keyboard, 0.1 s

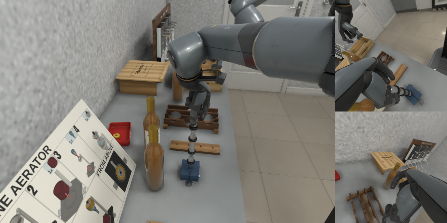R 165 350 869, -23 96 -13, -45 1 89, 23, tips 17 19 108, 26 74 109, 6 44 75, -13 40 66. L 87 383 560, -8 98 -17, -45 -18 -87, 34, tips 17 -21 124, 26 -72 125, 6 -72 125, -13 -40 66. Camera 616, 0 54 84, 100 -1 0

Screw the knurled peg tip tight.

R> x1 L> w1 q10 x1
